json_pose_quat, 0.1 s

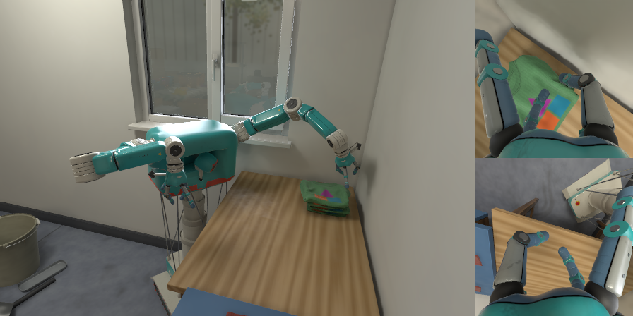R 350 -229 998, 0 0 -100, -23 97 0, 26, tips 0 -20 123, 96 0 108, 0 20 123, -96 0 108. L 559 549 1008, 9 52 -85, 85 41 34, 26, tips 0 20 123, 95 0 109, 0 -20 123, -95 0 110. Base. Camera 1249 -574 1560, -76 53 -38, 56 83 3
{"right": {"position": [0.350, -0.229, 0.998], "rotation": [0.001, 0.116, -0.993, -0.002], "gripper": 0.026, "thumb": [0.000, -0.020, 0.123], "index": [0.096, 0.000, 0.108], "middle": [0.000, 0.020, 0.123], "ring": [-0.096, 0.000, 0.108]}, "left": {"position": [0.559, 0.549, 1.008], "rotation": [0.095, -0.477, -0.834, -0.260], "gripper": 0.026, "thumb": [0.000, 0.020, 0.123], "index": [0.095, 0.000, 0.109], "middle": [0.000, -0.020, 0.123], "ring": [-0.095, 0.000, 0.110]}, "base": [0.000, 0.000, 0.000]}

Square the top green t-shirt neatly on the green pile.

{"right": {"index": [0.097, 0.000, 0.109], "middle": [0.000, 0.019, 0.123], "ring": [-0.096, 0.000, 0.109]}, "left": {"position": [0.557, 0.551, 1.007], "rotation": [0.085, -0.475, -0.842, -0.242], "gripper": 0.049, "thumb": [0.000, 0.035, 0.123], "index": [0.096, 0.000, 0.109], "middle": [0.000, -0.035, 0.123], "ring": [-0.097, 0.000, 0.109]}}
